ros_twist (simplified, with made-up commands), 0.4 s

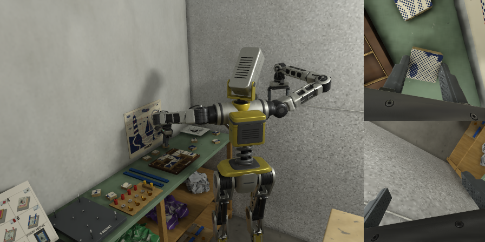R 313 -344 369, 0 0 -100, 0 100 0, 110. L 489 427 45, -4 15 -99, 97 26 0, 45. Base. Camera -1419 471 920, 93 -9 -35, -11 -99 -6

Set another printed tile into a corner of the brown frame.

right_twist: {linear: {x: 0.000, y: 0.000, z: 0.000}, angular: {x: 0.00, y: 0.00, z: 0.00}}
right_gripper: {position: 0.110}
left_twist: {linear: {x: -0.117, y: 0.037, z: 0.031}, angular: {x: 0.00, y: -0.01, z: -1.28}}
left_gripper: {position: 0.035}
cmd_vel: {linear: {x: 0.000, y: 0.000}, angular: {z: 0.000}}
